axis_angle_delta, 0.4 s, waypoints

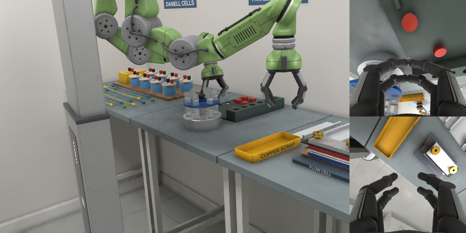R 338 -527 205, 0 0 -100, 79 -61 0, 42, tips 19 -28 146, 18 29 146, -18 29 147, -18 -29 147. L 450 65 74, -6 -33 -94, 98 -20 0, 1, tips 18 9 131, 18 -7 131, -18 -6 130, -18 6 131. Base. Camera -345 -1391 508, 36 89 -29, 91 -40 -8

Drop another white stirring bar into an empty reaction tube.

right position: 0.0 0.0 0.0; gripper: 4.2; thumb: 0.0 0.1 0.0; index: 0.0 0.0 0.0; middle: 0.0 0.0 0.0; ring: 0.0 0.0 0.0
left position: -0.6 -2.0 6.8; rotation: -0.01 0.00 1.00 13.9; gripper: 0.0; thumb: 0.0 -0.4 -0.1; index: 0.0 0.5 -0.3; middle: 0.0 0.4 -0.2; ring: 0.0 -0.6 -0.3
base: 0.0 0.0 0.0
